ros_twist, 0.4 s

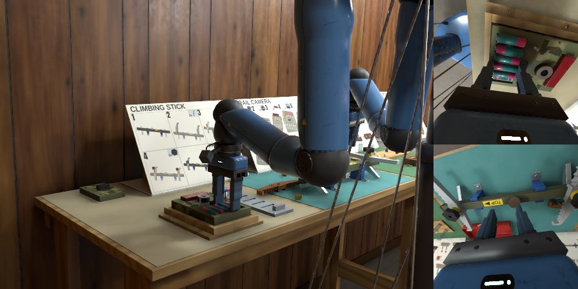R 377 -425 965, 15 -10 -98, 2 99 -10, 42. L 348 166 881, 0 0 -100, 100 0 0, 50. Base. Camera -431 922 1226, 72 -67 -18, -67 -74 2

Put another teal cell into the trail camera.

right_twist: {linear: {x: 0.000, y: 0.000, z: 0.000}, angular: {x: 0.00, y: 0.00, z: 0.00}}
right_gripper: {position: 0.042}
left_twist: {linear: {x: 0.002, y: 0.001, z: 0.000}, angular: {x: 0.00, y: 0.00, z: 0.00}}
left_gripper: {position: 0.065}
cmd_vel: {linear: {x: 0.000, y: 0.000}, angular: {z: 0.000}}
